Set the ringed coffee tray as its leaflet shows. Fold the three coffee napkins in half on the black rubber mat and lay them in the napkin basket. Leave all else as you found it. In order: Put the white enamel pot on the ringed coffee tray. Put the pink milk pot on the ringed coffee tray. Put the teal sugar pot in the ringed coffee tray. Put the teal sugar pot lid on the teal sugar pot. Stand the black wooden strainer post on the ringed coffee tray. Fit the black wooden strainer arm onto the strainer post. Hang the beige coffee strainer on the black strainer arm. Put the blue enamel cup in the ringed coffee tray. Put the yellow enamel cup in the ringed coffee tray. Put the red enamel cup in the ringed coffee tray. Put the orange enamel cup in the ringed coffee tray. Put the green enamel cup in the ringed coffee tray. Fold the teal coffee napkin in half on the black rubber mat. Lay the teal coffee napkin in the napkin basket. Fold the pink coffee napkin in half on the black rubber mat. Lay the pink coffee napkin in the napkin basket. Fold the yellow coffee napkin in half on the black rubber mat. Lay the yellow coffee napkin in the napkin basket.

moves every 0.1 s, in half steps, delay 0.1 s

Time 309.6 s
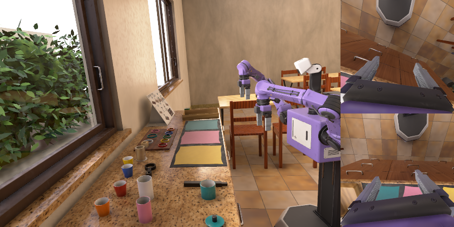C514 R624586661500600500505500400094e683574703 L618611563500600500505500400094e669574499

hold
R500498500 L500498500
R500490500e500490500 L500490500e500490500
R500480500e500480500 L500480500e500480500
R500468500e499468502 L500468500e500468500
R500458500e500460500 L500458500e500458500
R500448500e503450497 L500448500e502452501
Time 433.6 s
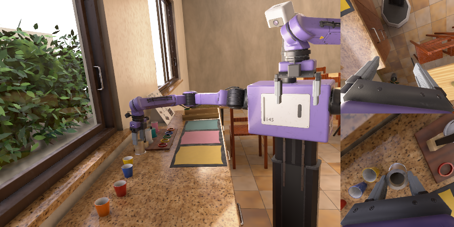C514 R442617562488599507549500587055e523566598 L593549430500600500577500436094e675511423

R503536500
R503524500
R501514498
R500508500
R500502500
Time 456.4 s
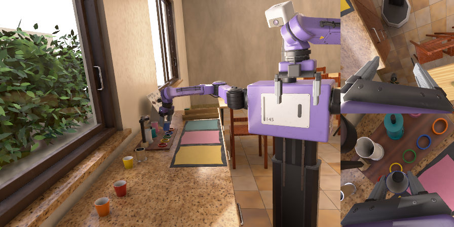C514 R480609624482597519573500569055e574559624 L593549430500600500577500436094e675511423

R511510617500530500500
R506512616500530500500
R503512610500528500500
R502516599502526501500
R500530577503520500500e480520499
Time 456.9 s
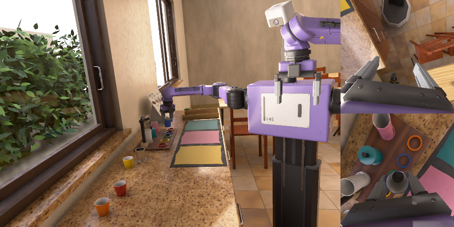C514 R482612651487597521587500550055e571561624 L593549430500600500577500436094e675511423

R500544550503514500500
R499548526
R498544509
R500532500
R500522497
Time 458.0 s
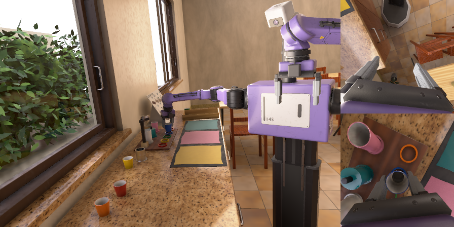C514 R482624660489597523590500543055e569566624 L593549430500600500577500436094e675511423

R502508501
R502510501
R500508500
R500508500
R500508500
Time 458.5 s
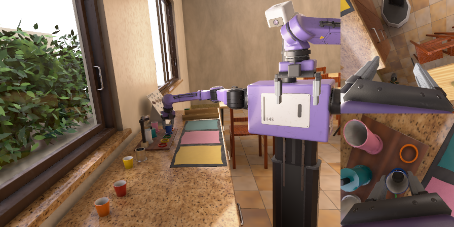C514 R482626660489597523590500543055e569567624 L593549430500600500577500436094e675511423

R500510500
R500510500
R500510500
R500508500
R501508498
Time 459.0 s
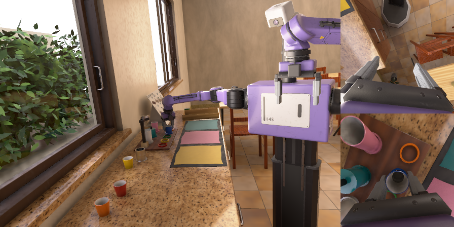C514 R482628660489597523590500543055e568567624 L593549430500600500577500436094e675511423

R501508498
R501508498
hold
R500500500
hold
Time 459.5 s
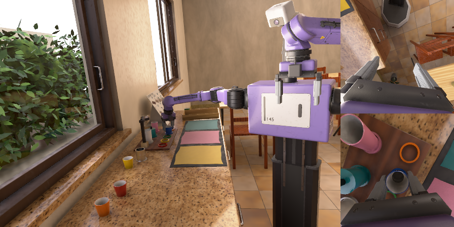C514 R482629660489597524590500543055e568567624 L593549430500600500577500436094e675511423

hold
hold
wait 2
R500500500500500500521
hold
hold
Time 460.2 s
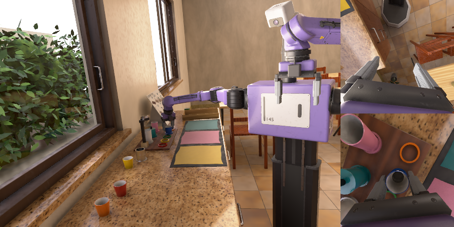C514 R482629660489597523590500543076e568567624 L593549430500600500577500436094e675511423

hold
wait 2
R500490500
R500476500
R502452501
R503430497
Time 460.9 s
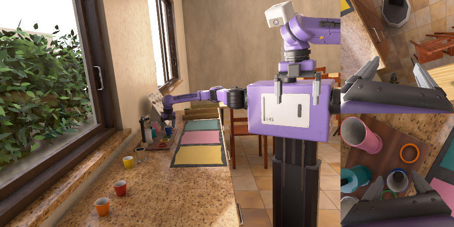C514 R482625660489597523590500543076e569566624 L593549430500600500577500436094e675511423

R503414481500496500500e509472502
R500410460500492500500e516468500
R499430431500484500500e520472501
R500458405500480500500e523476501
R500482387500476500500e523486501
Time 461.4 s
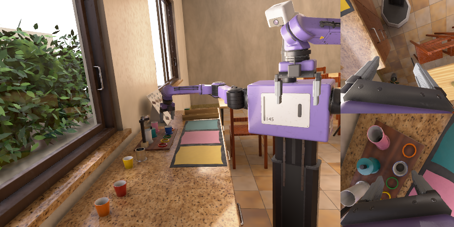C514 R482608649487596523587500550076e572559624 L593549430500600500577500436094e675511423

R498492380498476499500e516488500
R496496378498474499500e503492500
R492498380498474499504
R489500380497472500500
R485500379497470500500
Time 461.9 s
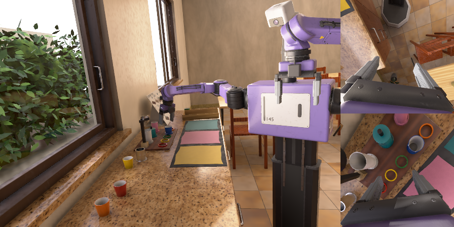C514 R481607622482596520575500566080e573557624 L593549430500600500577500436094e675511423

R481500381498470499500
R478500381500468500500
R475500381500468500500
R472500382500468500500e441508489
R471502383498468499500
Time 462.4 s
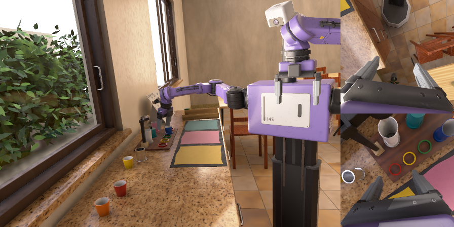C514 R476607595478596515556500583080e564556622 L593549430500600500577500436094e675511423

R467502385499468502500
R461502388499466502500
R450502392499466502500
R438502400500468500500
R427504406500468500500
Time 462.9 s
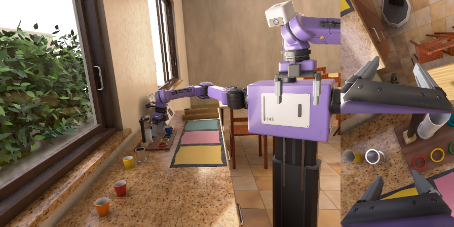C514 R466607570475596509533500594080e546558616 L593549430500600500577500436094e675511423

R417506416500470500500
R410508423499470502500
R405508429499472502500
R403508432499472502500
R400508435499472502500
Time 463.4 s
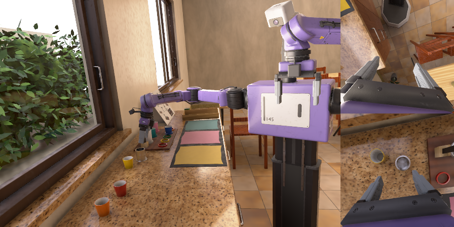C514 R446609552475597503510500600080e526561601 L593549430500600500577500436094e675511423

R403512438500472503500
R416530447500476503500
R434548460500482503500
R460564476500490503500
R481566492
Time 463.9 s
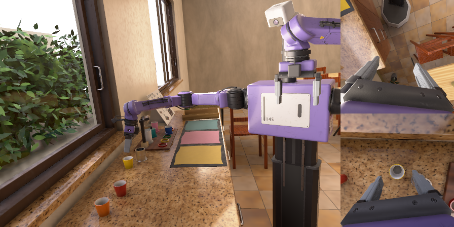C514 R428617540475597498493500600080e514564584 L593549430500600500577500436094e675511423

R494560500
R499548504
R500534503
R500522503
hold
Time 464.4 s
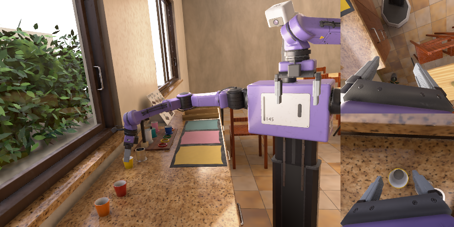C514 R428627540474597498492500600080e514566583 L593549430500600500577500436094e675511423

hold
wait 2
R500500500
R498506499
R497514500
R497522500
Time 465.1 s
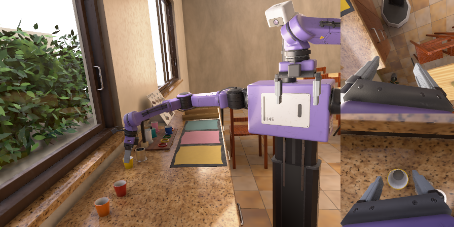C514 R427628540474597498492500600080e514566583 L593549430500600500577500436094e675511423

R497522500
R497516500500498500500
hold
R500502500
hold
